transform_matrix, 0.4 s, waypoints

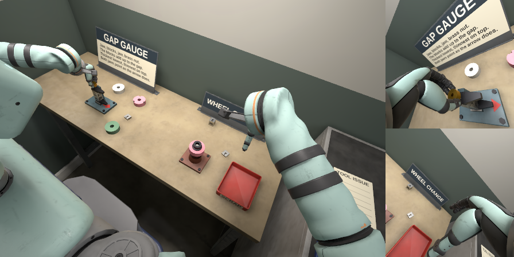R 485 -279 1095, 0 0 -100, 100 0 0, 81, tips 13 -10 103, 18 89 104, 3 90 105. L 460 392 944, 0 1 -100, -79 -61 0, 18, tips 13 -25 104, 18 -55 105, 4 -55 105. Base. Camera 111 -298 1507, 55 30 -78, 56 -83 8
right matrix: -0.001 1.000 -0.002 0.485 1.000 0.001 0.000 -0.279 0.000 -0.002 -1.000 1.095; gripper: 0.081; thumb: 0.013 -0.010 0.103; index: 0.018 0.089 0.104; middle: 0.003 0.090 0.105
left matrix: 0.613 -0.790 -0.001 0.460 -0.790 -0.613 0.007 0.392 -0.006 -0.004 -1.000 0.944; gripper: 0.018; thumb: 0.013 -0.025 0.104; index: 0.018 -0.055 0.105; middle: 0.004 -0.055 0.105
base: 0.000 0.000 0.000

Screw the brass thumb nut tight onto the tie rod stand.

right matrix: 0.000 1.000 -0.002 0.486 1.000 0.000 0.001 -0.279 0.001 -0.002 -1.000 1.094
left matrix: 0.450 -0.893 -0.001 0.458 -0.893 -0.450 0.008 0.391 -0.007 -0.003 -1.000 0.934; gripper: 0.003; thumb: 0.014 -0.034 0.102; index: 0.017 -0.049 0.104; middle: 0.004 -0.052 0.104
